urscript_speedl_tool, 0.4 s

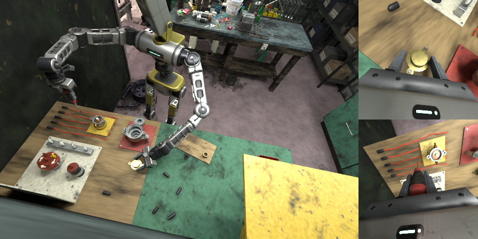R -521 725 592, 0 100 0, 98 0 -19, 29. L -162 970 317, -76 61 -23, -29 0 96, 62. Base. Camera 996, 7 83 55, 100 -9 0

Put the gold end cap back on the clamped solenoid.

speedl(in_tool([0.000, 0.000, 0.000, 0.00, 0.00, 0.00]), a=5) # right
rq_move(255) # right
speedl(in_tool([0.000, 0.000, 0.000, 0.00, 0.00, 0.00]), a=5) # left
rq_move(239) # left
set_base([0.000, 0.000, 0.000])
